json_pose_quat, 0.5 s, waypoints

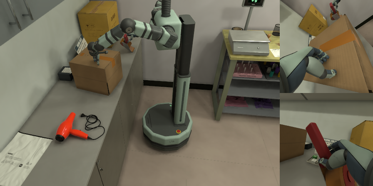R 347 -376 974, 55 60 -58, 82 -29 49, 15, tips 14 25 104, 17 55 105, 1 50 105, -11 47 102. L 573 115 1066, 0 -1 -100, -14 99 -1, 40, tips 13 -13 104, 17 -66 106, 3 -66 106, -10 -66 102. Base. Camera 350 1501 1895, -4 -76 -64, -99 9 -4
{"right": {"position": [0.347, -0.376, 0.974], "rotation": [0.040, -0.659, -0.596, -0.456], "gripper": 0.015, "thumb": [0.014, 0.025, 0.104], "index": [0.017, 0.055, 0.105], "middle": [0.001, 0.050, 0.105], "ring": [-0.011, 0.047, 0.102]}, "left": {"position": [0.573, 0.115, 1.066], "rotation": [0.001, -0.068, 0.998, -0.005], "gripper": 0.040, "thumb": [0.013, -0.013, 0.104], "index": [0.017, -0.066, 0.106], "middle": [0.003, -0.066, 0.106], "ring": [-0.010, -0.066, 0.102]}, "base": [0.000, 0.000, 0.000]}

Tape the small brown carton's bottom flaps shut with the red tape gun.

{"right": {"position": [0.302, -0.422, 0.994], "rotation": [0.051, -0.570, -0.547, -0.611], "gripper": 0.001, "thumb": [0.015, 0.069, 0.075], "index": [0.016, 0.025, 0.090], "middle": [0.004, 0.033, 0.096], "ring": [-0.010, 0.041, 0.100]}, "left": {"position": [0.572, 0.116, 1.056], "rotation": [-0.005, -0.071, 0.997, 0.000], "gripper": 0.036, "thumb": [0.015, -0.016, 0.104], "index": [0.018, -0.065, 0.106], "ring": [-0.010, -0.067, 0.102]}}
